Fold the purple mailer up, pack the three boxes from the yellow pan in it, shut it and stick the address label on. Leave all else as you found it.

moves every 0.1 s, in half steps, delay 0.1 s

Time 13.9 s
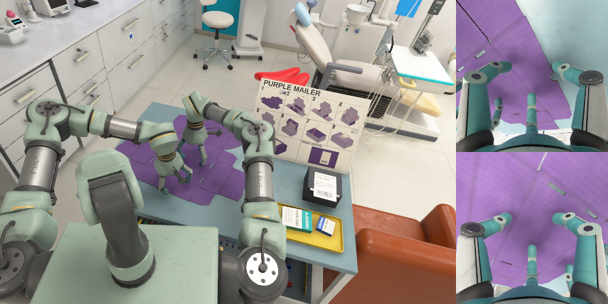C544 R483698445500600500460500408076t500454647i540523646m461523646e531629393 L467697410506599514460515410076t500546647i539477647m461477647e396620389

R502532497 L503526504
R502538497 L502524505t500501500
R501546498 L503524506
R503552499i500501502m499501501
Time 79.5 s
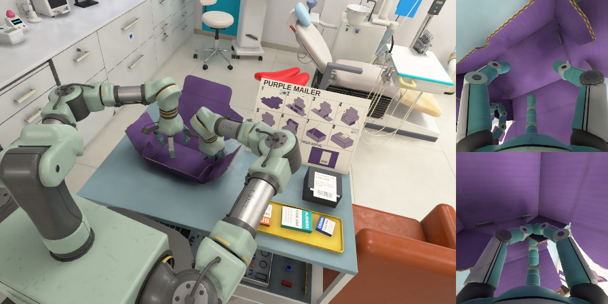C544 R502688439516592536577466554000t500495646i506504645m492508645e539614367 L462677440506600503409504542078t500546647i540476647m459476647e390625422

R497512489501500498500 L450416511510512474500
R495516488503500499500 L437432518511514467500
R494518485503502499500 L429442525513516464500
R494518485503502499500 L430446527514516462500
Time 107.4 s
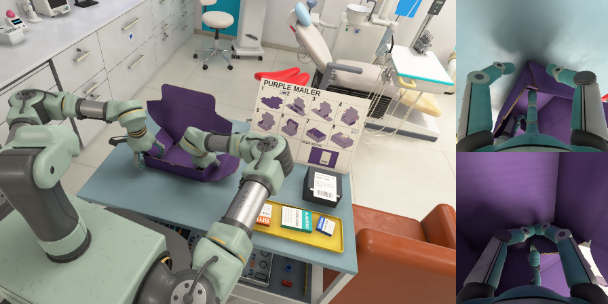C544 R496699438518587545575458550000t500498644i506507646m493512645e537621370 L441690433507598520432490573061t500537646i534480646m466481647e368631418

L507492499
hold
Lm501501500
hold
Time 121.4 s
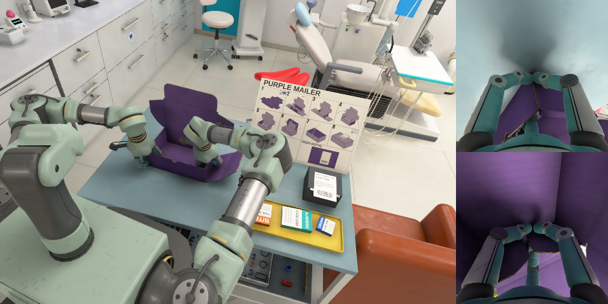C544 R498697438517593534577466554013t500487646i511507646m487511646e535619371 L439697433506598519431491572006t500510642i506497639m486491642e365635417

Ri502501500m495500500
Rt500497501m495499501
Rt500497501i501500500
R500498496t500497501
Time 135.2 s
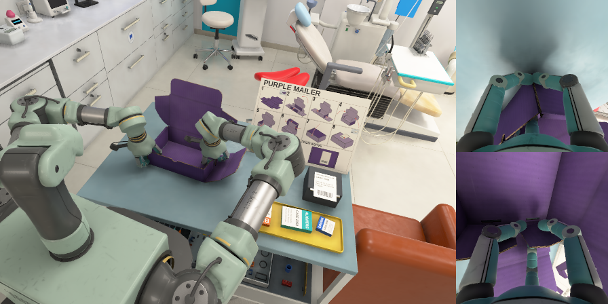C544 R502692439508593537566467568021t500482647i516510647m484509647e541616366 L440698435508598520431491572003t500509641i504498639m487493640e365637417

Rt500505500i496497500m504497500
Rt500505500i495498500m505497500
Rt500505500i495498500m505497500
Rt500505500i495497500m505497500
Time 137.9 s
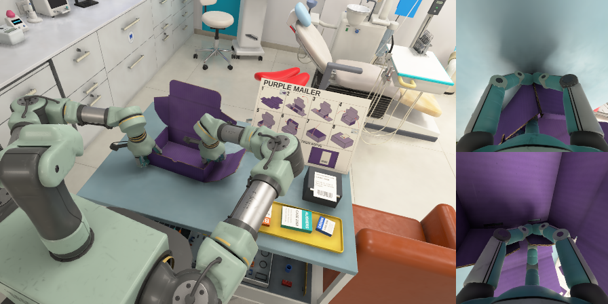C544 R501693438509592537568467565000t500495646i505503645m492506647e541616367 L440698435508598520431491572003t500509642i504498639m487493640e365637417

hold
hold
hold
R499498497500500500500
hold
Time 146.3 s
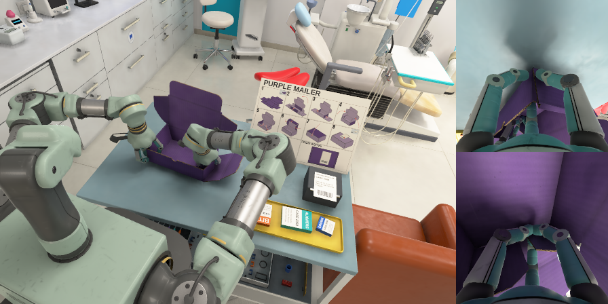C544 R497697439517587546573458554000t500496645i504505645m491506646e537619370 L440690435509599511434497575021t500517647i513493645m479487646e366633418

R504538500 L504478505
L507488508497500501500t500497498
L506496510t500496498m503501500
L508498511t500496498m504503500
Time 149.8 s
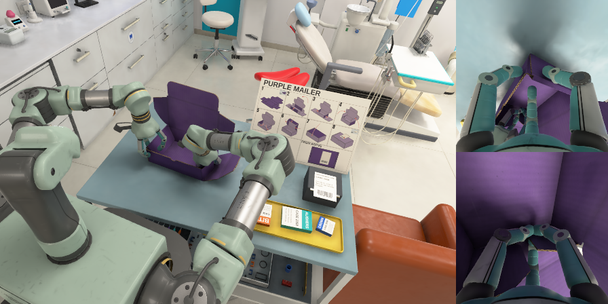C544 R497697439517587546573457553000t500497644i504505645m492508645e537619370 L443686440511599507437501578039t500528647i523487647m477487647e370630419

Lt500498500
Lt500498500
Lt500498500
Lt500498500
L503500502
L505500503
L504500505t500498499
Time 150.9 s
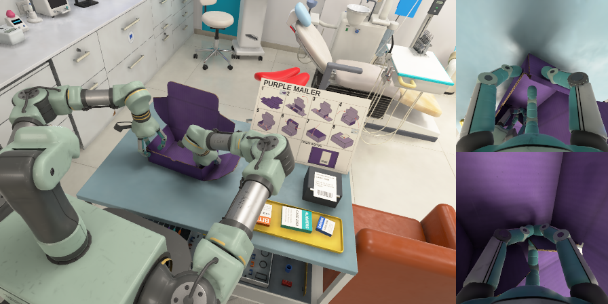C544 R497697439517587546573457553000t500497644i504505645m492508645e536619370 L443686441510599507437501578039t500527647i525485647m477487647e370630419

hold
Li497502499
Li496503499
hold
Li496503498
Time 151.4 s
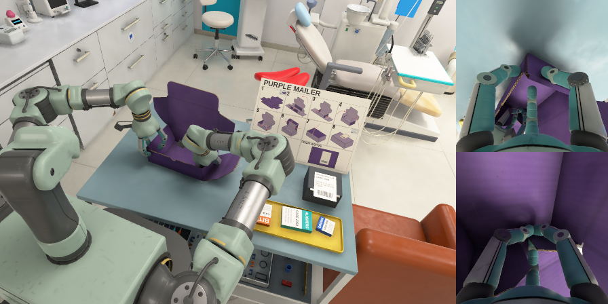C544 R497697439517587546573457553000t500497644i504505645m492508645e536619370 L443686441510599507437501578039t500526647i525485647m477487647e370630419

Li496504498
Li495504498
hold
L504498505
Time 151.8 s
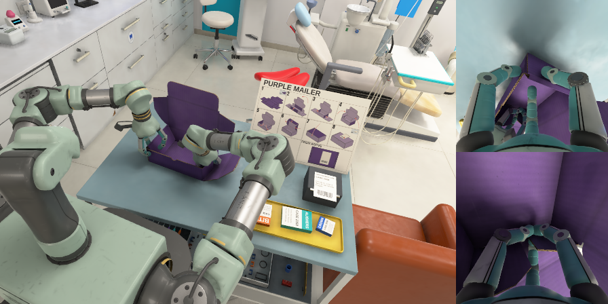C544 R497697439517587546573457553000t500497644i504505645m492508645e536619370 L443686441510599507437501578038t500527647i525486647m477487647e370630419

L505498507t500499500
L507498508t500500499
L508498511t500500499i495504499
Lt500499500
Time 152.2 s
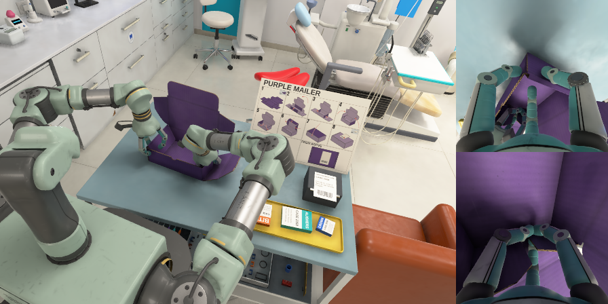C544 R497697439517587546573457553000t500497644i504505645m492508645e536619370 L444686442510599507437501578039t500527646i524486647m477487647e371630419

Lt500499500
Li495502498
Lt500499500
hold
hold
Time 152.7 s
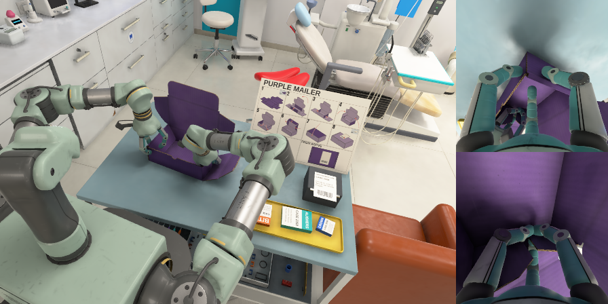C544 R497697439517587546573457553000t500497644i504505645m492508645e536619370 L444685443510599507437501578038t500527647i523487646m477487647e371630419

L503512502506502501500
L503524502511502501500
L503534499513502501500i496501499
L501534498512500500500
L501526498t500498500
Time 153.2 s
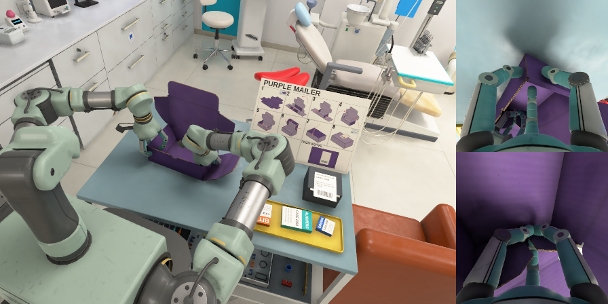C544 R498697439517587546573457553000t500497644i504505645m492508645e536619370 L444689443510599513438496578037t500528647i522487646m477487647e370633419

Li498501500
L502504501502500501500
Li499501500
hold
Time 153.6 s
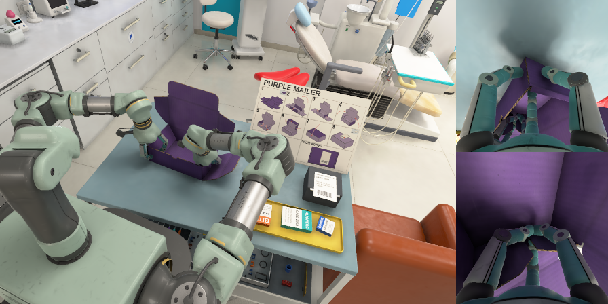C544 R497697439517587546573457553000t500497644i504505645m492508645e536619370 L444691442510598515438494578037t500527647i521487646m477487647e370633419

Li500500501m504502500
L500506500i501500501
L495510497501500503500m505503500
L491514495503500504500i499501500m501500500
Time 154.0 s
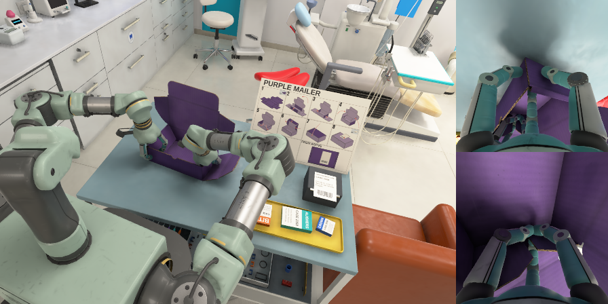C544 R497697439517587546573457553000t500497644i504505645m492508645e536619370 L444692442510598515438494578036t500527647i523486647m479488647e370634419

L490514494504500505500t500488495i486509493m514508493
L491512495t500478490i473516484m526515484
L491510495503500502500t500474485i467520476m533519475
L493508496t500478488i472519480m522513484
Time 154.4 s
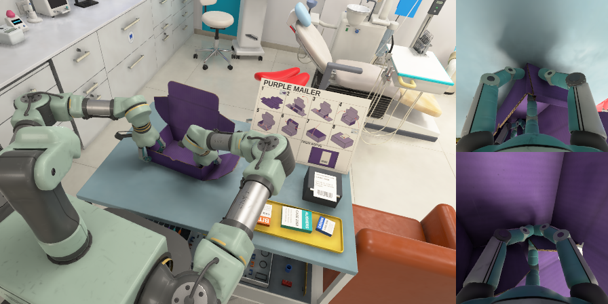C544 R498697439517587547573457553000t500497644i504505645m492508645e536619370 L442694441507598517438491578012t500517643i513489643m493496640e368635418

L493506496503500499500t500479488i477519482m515509490
L493508496i479519484
L493508496i481519484
L494508499500500500500m516510489
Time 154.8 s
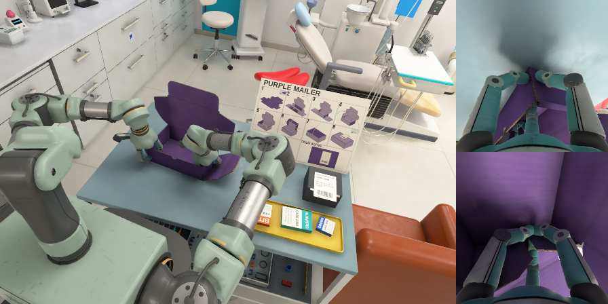C544 R498697439517587547573457553000t500497644i504505645m492508645e537619370 L441695440508598519438490578007t500515643i508491642m493496640e367635418

Li484519484m517510488
hold
L494508499
Lt500479488i485520485
hold
Li485521485m516510489
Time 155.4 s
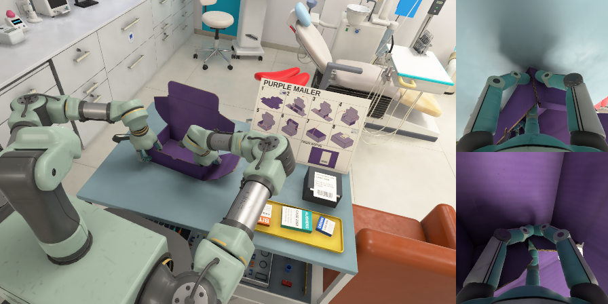C544 R498697439517587547573457553000t500497644i504505645m492508645e537619370 L441695440509598520438489578006t500515643i507492642m493497641e366635418

hold
Lt500478486i486522484
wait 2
R504526497 Lm516509490
R504518497
R504508500 Li487522484
R504502500495500502500
R503500502494500503500 Lt500477485i487523484m515509490
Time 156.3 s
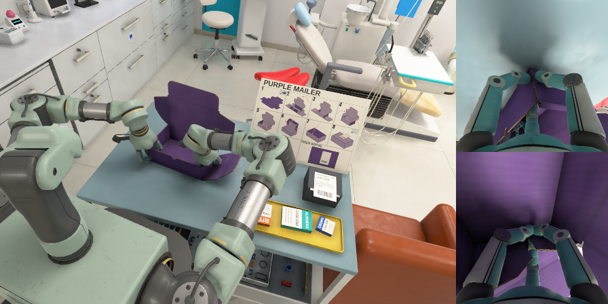C544 R498697439517587545573458554000t500496644i504505645m492507645e537618370 L441695440509598520438490578006t500515643i507492641m493497641e366635418

R502498501491500504500m533479472
R501496503490500506500
R501496503491500504500
R499496502494498503500 Li487522484m514509491
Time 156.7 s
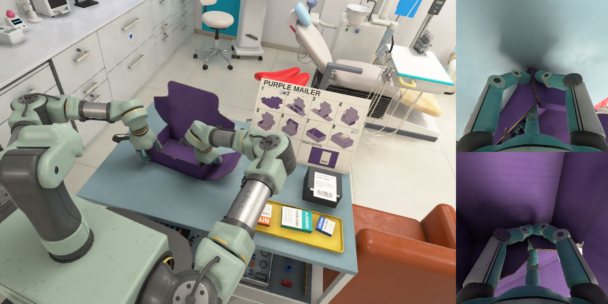C544 R499697440515590540574463556000t500495645i505504645m492506646e537618370 L440695440508598520438490578006t500515642i508494641m493497641e366635418

hold
Lt500476484i488523484
Rm533480471
hold
Li488523485m513509492
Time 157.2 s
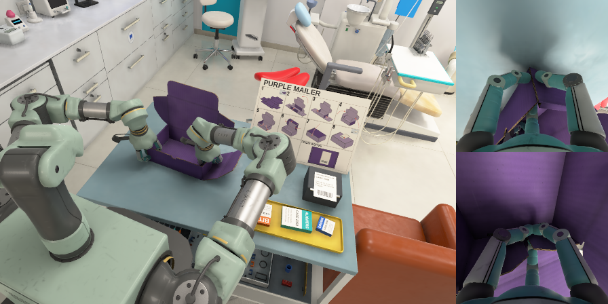C544 R498696440514591539574465557000t500495645i505504645m492506646e537618370 L440695440508598520438490578006t500515642i508494641m493497641e366635418

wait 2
R500496500497500501500 Lt500475483
R500494500494500503500
R500492500491500504500
R502492501491500504500
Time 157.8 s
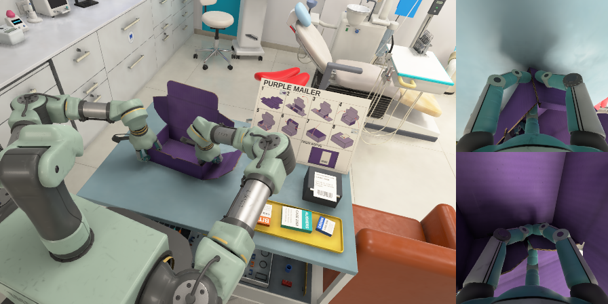C544 R498696440513592537574467558000t500495645i505504645m492506646e536618370 L440695440508598520438490578006t500514642i509495641m493497641e366635417

R502494501491500504500 Li488522485m512509492
R502494501494500503500
R500496500494500503500
hold
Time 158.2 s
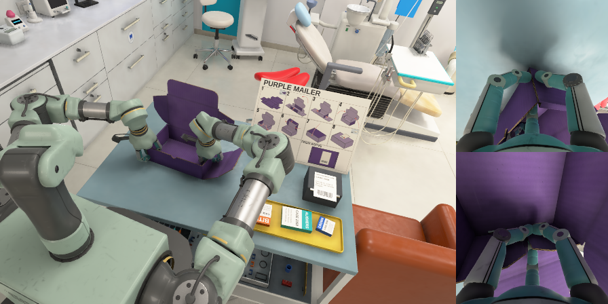C544 R499695440511594532575471559000t500495645i505503645m492506646e536618370 L440695440509598520438490578006t500514642i509495641m493497641e366635417

Lt500475482i489522486m511509493
R499498497500500500500
hold
hold
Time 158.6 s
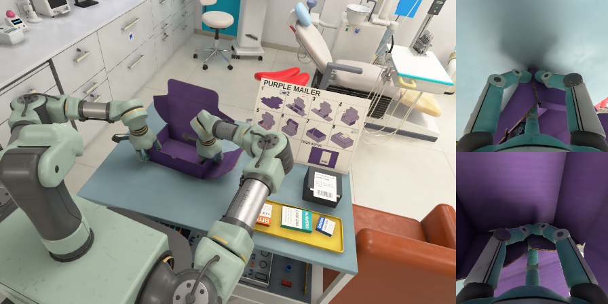C544 R499695440511594531575472560000t500495645i505503645m492506646e536618370 L440695440509598520438490578006t500514642i509496641m493496641e366635417

hold
Li484512488m511512492
R499498497 Lt500480488i477498488m514520488
Rm532480471
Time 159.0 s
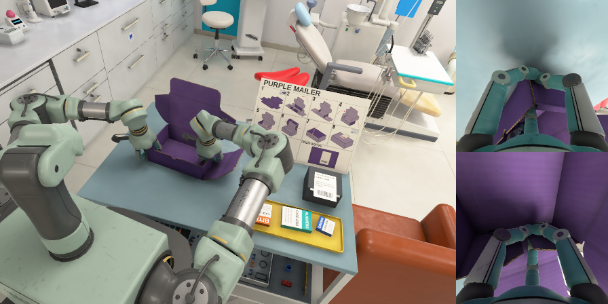C544 R499695440511594531575472559000t500495645i505504645m492506646e536618370 L440695441509598520438490578007t500511640i510509638m493493641e365635417

Rt500517487i478486480m525484479
R499500497t500501497i495496494m509493493
Rt500488501i509505501m494502500
Rt500487502i511507502m492504501 Lm514521487
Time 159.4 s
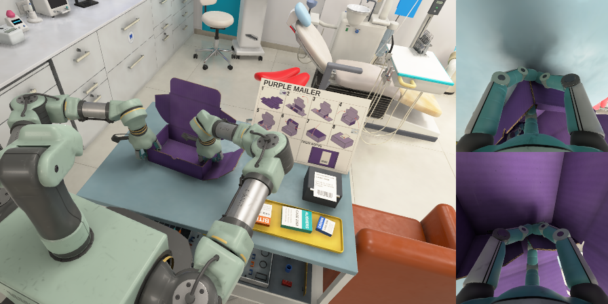C544 R499695441511594531575472559000t500493645i506503644m491506645e536618370 L440695441509598520438490578005t500511642i509507638m493493642e365635417

Rt500487502m491504501
Rt500494501m494503501
Rt500499500m498501500
Rm501500500
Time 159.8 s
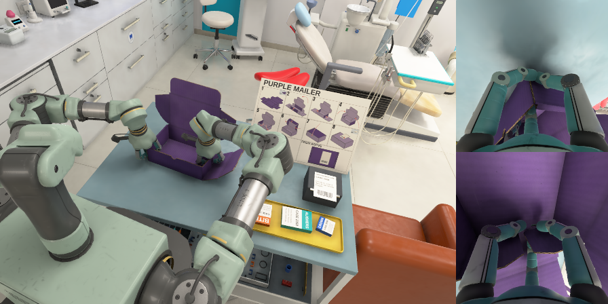C544 R498695440511594531575472560024t500479647i516509647m482510646e536618370 L440695441509598520438490578005t500511642i509507638m493493642e365635417

hold
Rt500501500
Lm513522487
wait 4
Rt500505500i495497500m504498500
hold
Rt500505500i495497500m504498500
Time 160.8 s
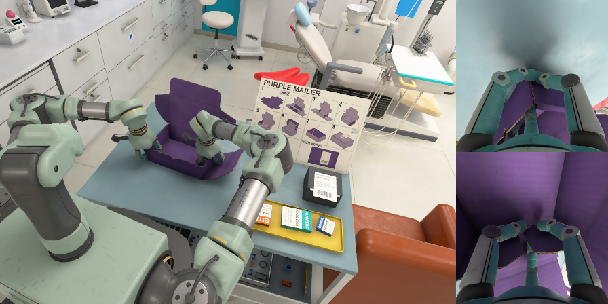C544 R498695440511594531575472560018t500484647i514509647m485509647e536618370 L440695441509598520438490578005t500511642i509507638m493493642e365635417

Rt500505500i495497500m504497500 Lm513523487
Rt500505500i495497500m504497500
Rt500505500i495497500m505497500
Rt500505500i495497500m505497500
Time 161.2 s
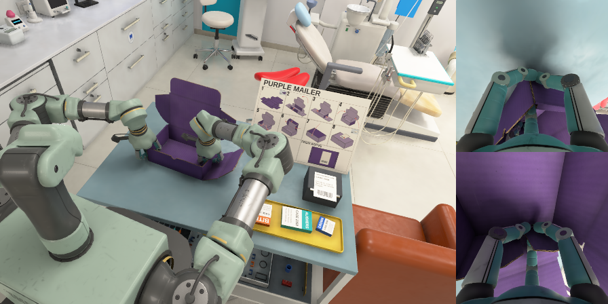C544 R498695440511594531575472560006t500490647i509505647m489506647e536618370 L440695441509598520438490578005t500511642i509507638m493493642e365635417

Rt500505500i495497500m500500499
Rt500505497i493496496m507496496
Rt500515490i480489485m521488486 Lt501480486m512524486
Rt500523483i471483472m531482475
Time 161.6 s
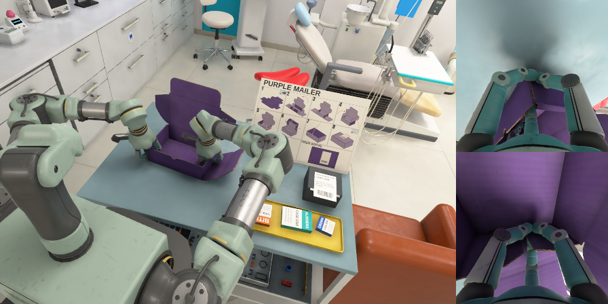C544 R498695440511594531575472560002t500492647i506504648m489506647e536618370 L440695441509598520438490578005t500511642i509507639m493493642e365635417

Rt500526481i468481468m534481470
Rt500525482i469482469
hold
Rm532482471
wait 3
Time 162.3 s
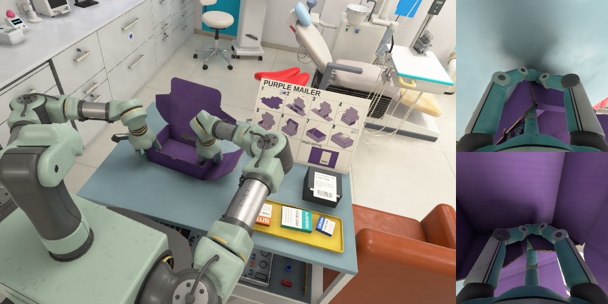C544 R498696440511594531575472560000t500494645i504503646m491505646e536618370 L440695441509598520438490578005t500511642i509507638m493493642e365635417

R500500496506500497500 Lt501480487m511525487
R501502494512500495500 Lt501480487
R499506493515500494500 Lt501480487
R499508493514500496500 Lt501480486
R499506493509500496500
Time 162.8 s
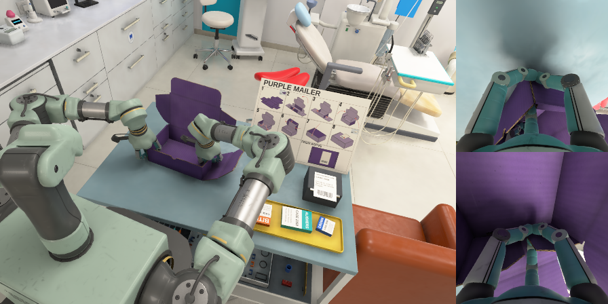C544 R498696440513592537574466558000t500494645i504503646m491505646e537618370 L440695441509598520438490578005t500511642i509507639m493493642e365635417

hold
R500502496
Lt501480486m511525486
Lt501480486
Lt501480486
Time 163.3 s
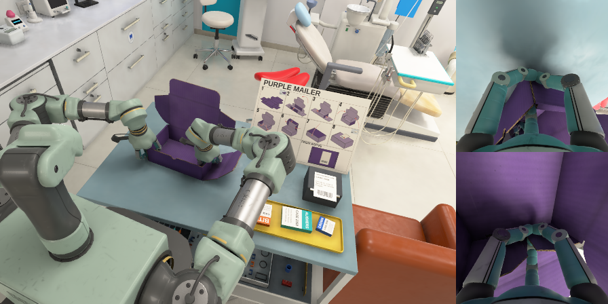C544 R498696440515590540574463556000t500495645i504503646m491505646e537618370 L440695441509598520438490578005t500511642i509507638m493493642e365635417

Lt501480486
Rt500523483i470482470m532482472 Lt501480486
Rt500510491i483489483m519489484 Lt501480486
Rt500484500i511506498m492505498 Lt501480486
Rt500465502i532518501m472516501 Lt501480486
Rt500465503m468519502 Lt501480487
Rt500472501i527516502m471516501 Lt501480486
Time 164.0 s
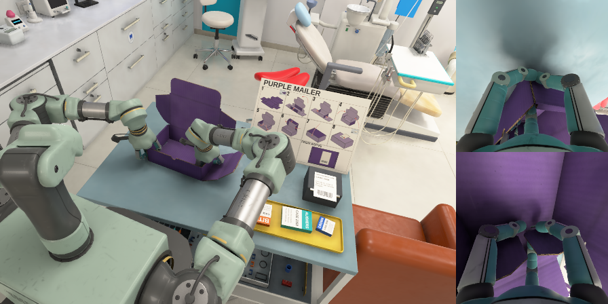C544 R498696440515590540574463556046t500471645i528516647m473516646e537618370 L440695440509598520438490578005t500511642i509507638m493493642e365635417

R502506497t500475501i513507500m479512499 Lt501480486
Rt500477501i506503500m486508499 Lt501480486
Rt500477502 Lt501480487
Rt500477502m495502500 Lt501480487
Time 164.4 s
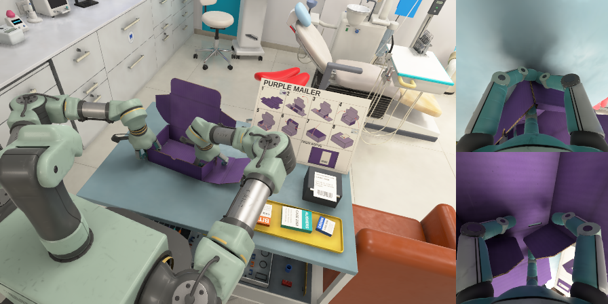C544 R498695440514590541574463556077t500461644i540523647m453528645e537617369 L440695440509598520438490578005t500511642i509507638m493493642e365635417

Rt500477502m499500500 Lt501480486
Rt500476502m501498501 Lt501480486
R498510492t500476502m503497501 Lt501480486
R495490484t500493502i496498499m503498501 Lt502480487
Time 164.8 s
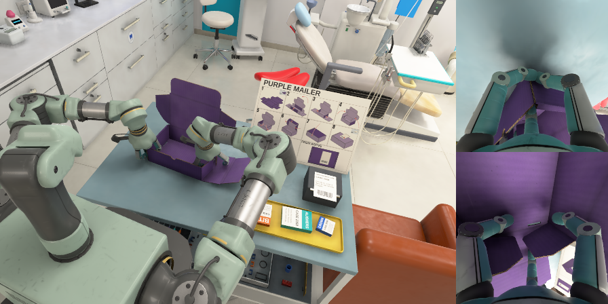C544 R499695440514590541574463556079t500457645i540523647m453527646e537617369 L440695440509598520438490578005t500511642i509507638m493493642e365635417

R491464475t500503501i490495498m509495500 Lt502480487
R491430472t500512499i485492497m515492499 Lt502480487
R492400473t500517497i484491496m518490497 Lt502481487
R493386471t500495501i509505502m499501501 Lt502481487
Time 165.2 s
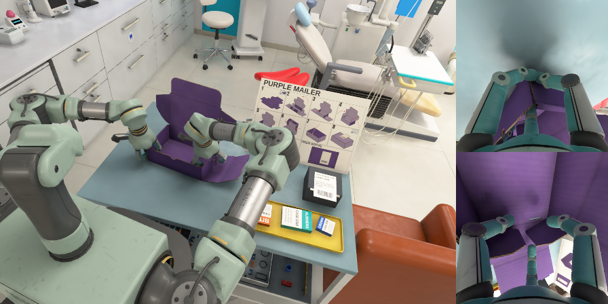C544 R497685436514590540574463556053t500465645i526515644m467519645e538609367 L440695441509598520438490578005t500511642i509507638m493493642e365635417

R495388472501502503500 Lt502481487
R506416473500512512500 Lt502480487m510525486
R517452473499524522500 Lt502480487
R526478473498532529500 Lt502481487
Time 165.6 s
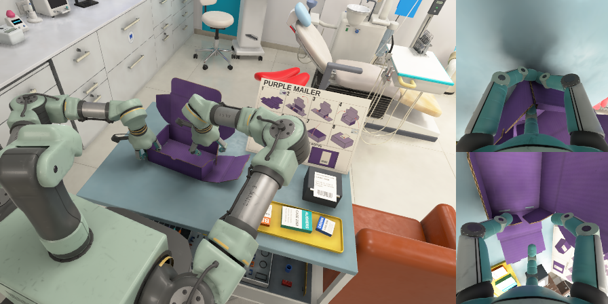C544 R497669431512591540579468551075t500455647i539523647m461523647e541600361 L440695440509598520438490578005t500511642i509507638m493493642e365635417

R530484475497534530500 Lt502481487
R530486475498534529500 Lt502480487
R527486476500534530500 Lt502480487
R528486474500534530500 Lt502481487
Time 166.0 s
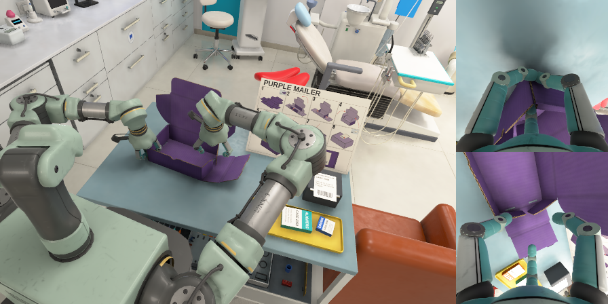C544 R502666427503593537593484533076t500454647i540523647m460523647e550602355 L440695441509598520438490578005t500511642i509507638m493493642e365635417

R528484474500534530500 Lt502481487
R530484475498534529500 Lt502481487
R528484474497532530500 Lt502480487
R528486474499532531500 Lt502480487
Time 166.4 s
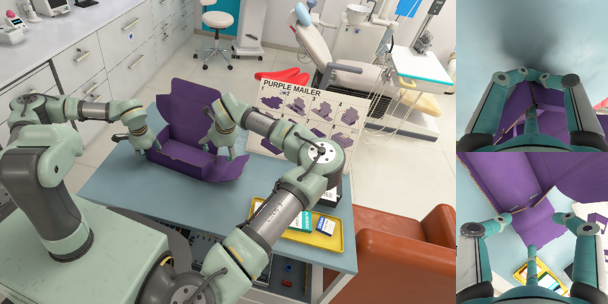C544 R507664423493593537599503512076t500454647i540523647m460523647e558606349 L440695440509598520438490578005t500511642i509507638m493493642e365635417

R528484474500532530500 Lt502481487
R528486474500534530500 Lt502481487
R528486474498534529500 Lt502481487
R528494474497534530500 Lt502481487
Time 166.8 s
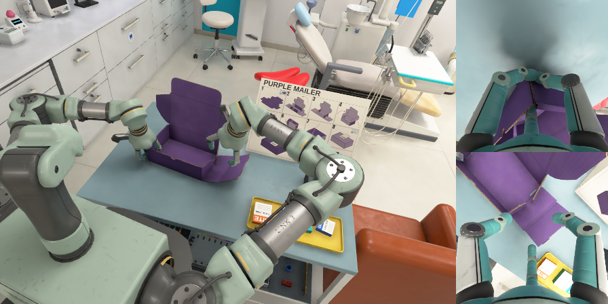C544 R512661418483591539597522491076t500454647i540523647m460523647e566610341 L440695440509598520438490578005t500511642i509507638m493494642e365635417

R525500475500532530500 Lt502481487
R527508476500534530500 Lt502481487
R526508473500534530500 Lt502481487
R528508474498534529500 Lt502480487
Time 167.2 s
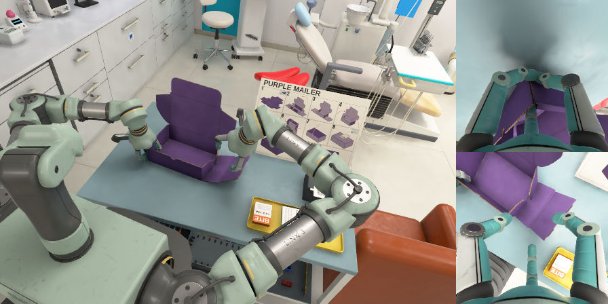C544 R516662414475587543587539471076t500454647i540523647m460523647e573616333 L440695440509598520438490578005t500511642i509507638m493494642e365635417

R526508473500532530500 Lt502480487
R526508473500532530500 Lt502480487
R526508473500532530500 Lt502481487
R525508475497534530500 Lt502481487
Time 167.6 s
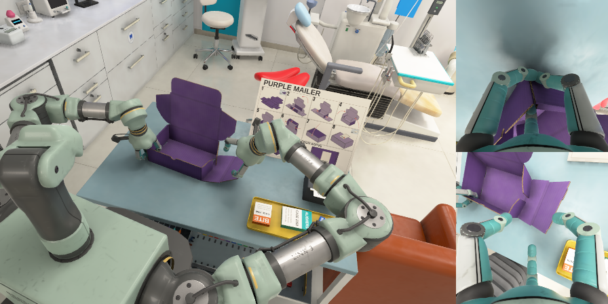C544 R521664410469582548571554454076t500454647i540523647m460523647e579623324 L440695440509598520438490578005t500511642i509507638m493494642e365635417

R525508475497534530500 Lt502480487
R525508475500534530500 Lt502480487
R526506473500532530500 Lt502481487
R526508473500532530500 Lt502481487
